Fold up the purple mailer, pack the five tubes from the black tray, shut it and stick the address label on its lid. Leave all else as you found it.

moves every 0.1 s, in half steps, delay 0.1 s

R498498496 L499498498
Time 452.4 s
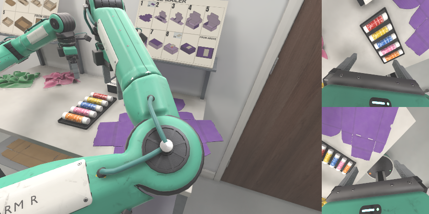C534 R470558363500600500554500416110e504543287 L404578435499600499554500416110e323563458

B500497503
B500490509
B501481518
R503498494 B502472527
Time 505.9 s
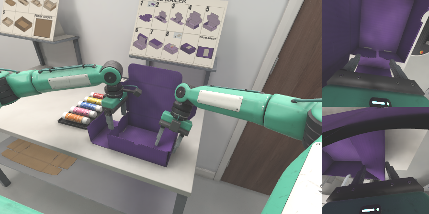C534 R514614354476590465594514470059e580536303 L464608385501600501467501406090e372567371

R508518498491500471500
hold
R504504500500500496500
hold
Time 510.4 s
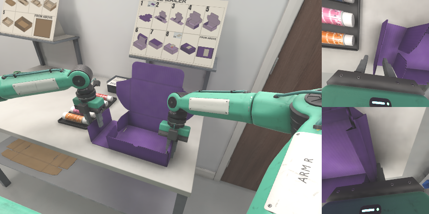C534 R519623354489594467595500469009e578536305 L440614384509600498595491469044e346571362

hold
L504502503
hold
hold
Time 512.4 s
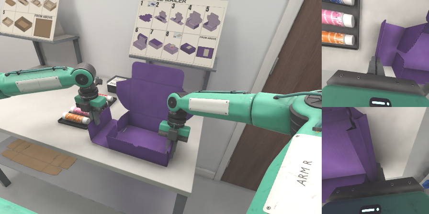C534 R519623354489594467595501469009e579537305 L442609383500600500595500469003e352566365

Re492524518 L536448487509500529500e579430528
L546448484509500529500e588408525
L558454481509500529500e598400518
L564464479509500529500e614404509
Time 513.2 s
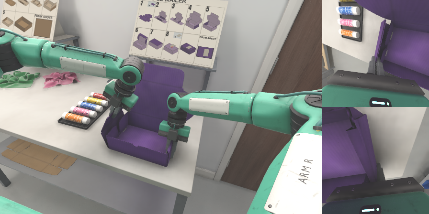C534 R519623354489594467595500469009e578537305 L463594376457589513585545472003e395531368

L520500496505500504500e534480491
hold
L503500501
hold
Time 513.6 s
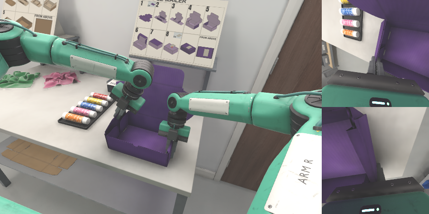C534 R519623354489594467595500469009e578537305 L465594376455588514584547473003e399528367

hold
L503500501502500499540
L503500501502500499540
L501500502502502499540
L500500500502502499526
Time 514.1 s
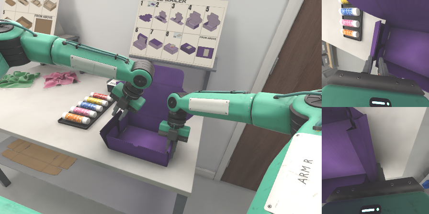C534 R519623354489594467595500469009e578537305 L466594376455588514584547473042e399528367

hold
hold
L494492501498500492500e481492499
L483474502493500479500e444474493
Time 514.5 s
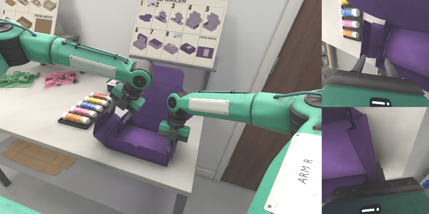C534 R519623354489594467595500469009e578537305 L466594376456588515584547472058e397527367

L466460504487500464500e397474489
L447454508481500451500e356500489
L429462511477500449500e332530483
L412480513476500451500e331562477
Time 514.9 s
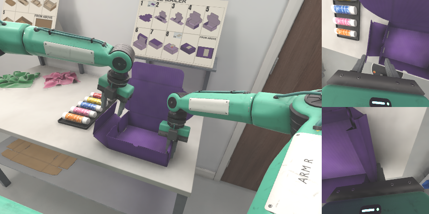C534 R519623354489594467595500469009e578537305 L457585377484599505593517469058e369526364

L403498513477500458500
L401508514477500460500
L416530513476500468500
L438566511478502476500
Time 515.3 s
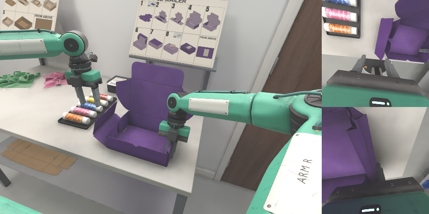C534 R519623354489594467595500469009e579537305 L436585380516598488593481469058e338542355

L462592509482504483500
L477604508485504490500e474550489
L497592504487502493500e496538502
L522570495488502495500e517532516
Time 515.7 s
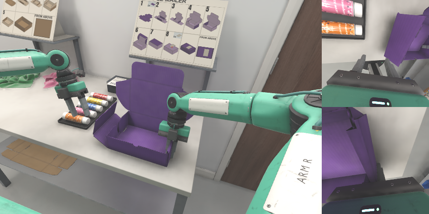C534 R519623354489594467595500469009e578537305 L428605381527593474589466470058e332554353

L543536486486504494500e527520522
L556498482482506492500
L560474481481508490500
L562470480480508492500
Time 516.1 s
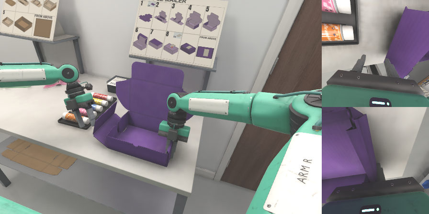C534 R519623354489594467595500469009e578537305 L437610378531587462586458472058e339557358

L564476479483508498500
L567482480483508502500e569496536
L564490479488506502500e561496529
L558498481e553500524
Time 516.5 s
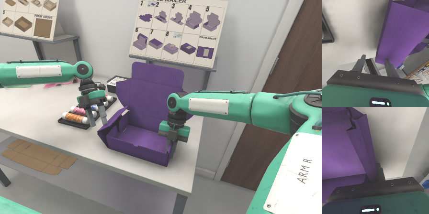C534 R519623354489594467595500469009e578537305 L451605374529581449584453473058e352556365

L552506483499500503500e543502518
L551516484501500506500e545500517
L544524485505500513500e555494518
L534528491509500525500
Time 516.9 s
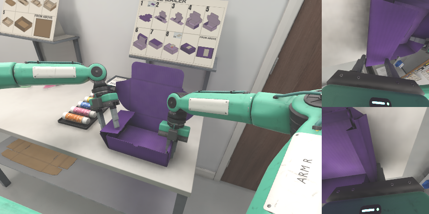C534 R519623354489594467595500469009e578537305 L462608370525582449585456472058e362556368

L522532495512500535500
L512534496513500541500
L502530499513500541500
L496524502514500538500
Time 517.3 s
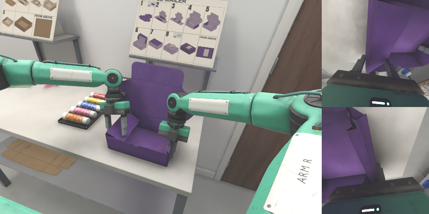C534 R519623354489594467595500469009e578537305 L466614369502590456594483469058e377550371

L495516503511500528500
hold
L496502502
hold
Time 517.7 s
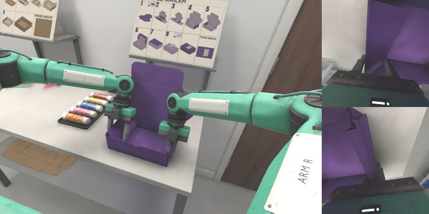C534 R519623354489594467595500469009e578537305 L465617370488591462595500469058e382549372

hold
hold
L490502503500500500460
L480506506500500500460e486498499
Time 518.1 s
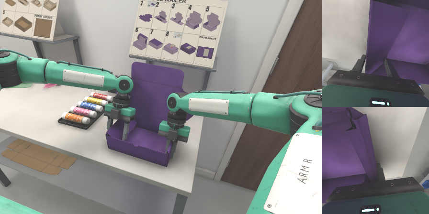C534 R519623354489594467595500469009e578537305 L464617370488592462595500469053e381549372

L479510507500500500460e486500499
L482512505501500502476e490500498
L488518504e496508500
L496522502
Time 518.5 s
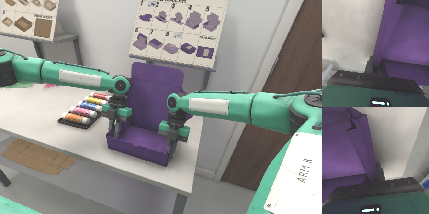C534 R519623354489594467595500469009e578537305 L461618371488592462595500469011e379548371

L498532501
L498540501
L498542501
L499542498
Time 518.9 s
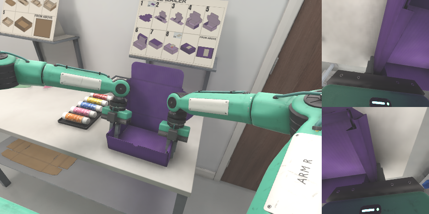C534 R519623354489594467595500469009e578537306 L461622371487592463595500468010e379550372

L499538498496498502497
L498534496494498501503
L497530495492498502497
L497528495490498503496
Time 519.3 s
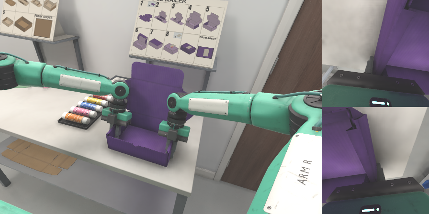C534 R519623354489594467595500469009e578537306 L461624372488593466595500468010e379551372

L496528493488498504497
hold
hold
R499518489486500503514 L496522493488498504515
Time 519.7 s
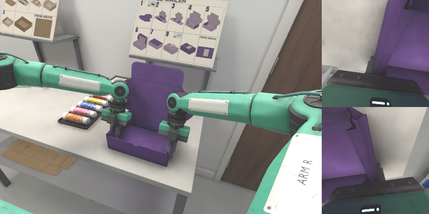C534 R519623354489594467595500469009e578537306 L461624372489593466595500468009e379551372

R499512489 L496514493
R499502489 L496504493
R499490489 L496492493
R498466492e496488500 L497468495e504486500
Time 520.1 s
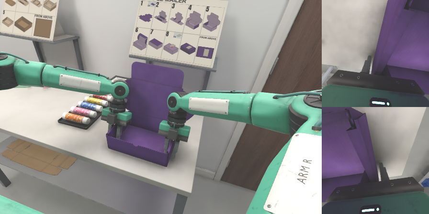C534 R519622353489593464595500469023e578537305 L461623372488593465595500469024e378551371

R499440494e495474496 L499440494e504472498
R497410495e496462488 L499410494e500460496
R501396493e500456482 L493398495498498501500e493456490
R522406486504500498500e515458465 L469410510503486501500e466458487
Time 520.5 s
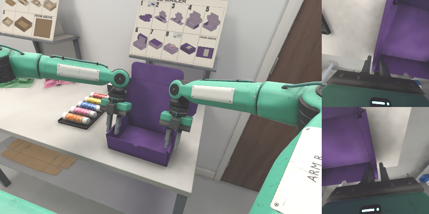C534 R519605352488592462595500469023e578528302 L460606371488592462595500470024e377542370

R549428476512500496500e533464444 L441434525506470503500e440466482
R567450464521500493500e551472421 L427462532510454506500
R577466457531500490500e559480403 L423484534514444509500
R581474452535500488500e562490392 L424496536516440509500
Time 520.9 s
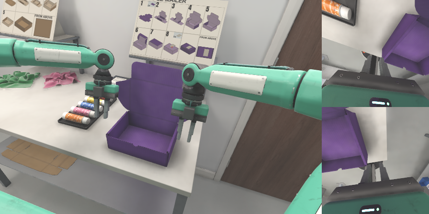C534 R532593346492597477595500469023e589521284 L446596378495594466600505501024e361536365

R578474454533500489500e558500392 L424498536516440509500
R566478462529500491500e545508406 L426500540515440508500
R552484470523500492500 L431502541515440508500
R527490483 L436506541515440508500
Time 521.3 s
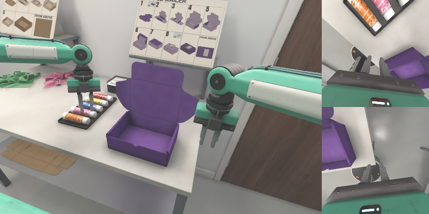C534 R547589337499600499595500469023e599523262 L430596387502597477589508546024e346534358

R509496495 L440510541516442509500
R500500500499500498500 L443514542516442509500
L447516542515440508500e474496482
L449516541515440508500
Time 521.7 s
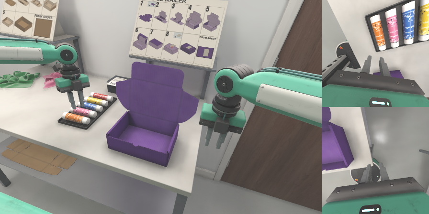C534 R548588337500600500595500469023e600523261 L418599396503599490559506580024e337534353

L451520540515444508500
L461534530513458507500
L477544517507474505500
L489530506504488503500
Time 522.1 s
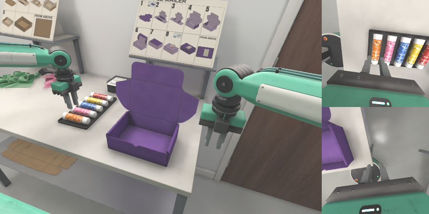C534 R548588337500600500595500469023e600523261 L410606403500600499530501595024e334536351

L497510499
hold
L501498497
hold
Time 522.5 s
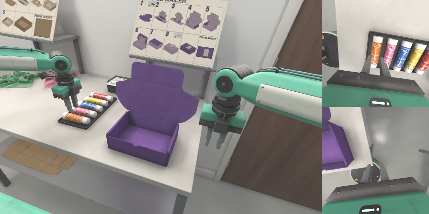C534 R548588337500600500595500469023e600523261 L409608403500600500529500596024e334537351

hold
L499498498
R500498496 L498496496
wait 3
L503516496500496500522
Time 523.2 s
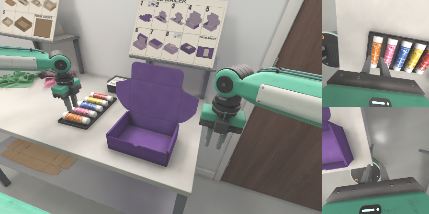C534 R548588336500600500595500469023e600523261 L409607403500600500529500596024e333537351

L506534494500492500500
L507552496499490498500e511514512
L505560497499492498500e515516515
L503554496
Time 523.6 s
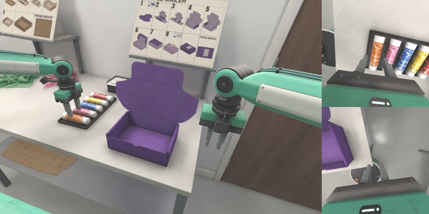C534 R548588336500600500595500469023e600523261 L410616403500600499523500597046e335539353

L501542497
L499522498
L499506498
hold
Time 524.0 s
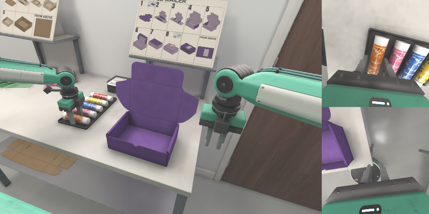C534 R548588336500600500595500469023e600523261 L411623402500600499523500597046e336542354

hold
L499504498500500500460
L499504498502500499460
L499504498502500499465
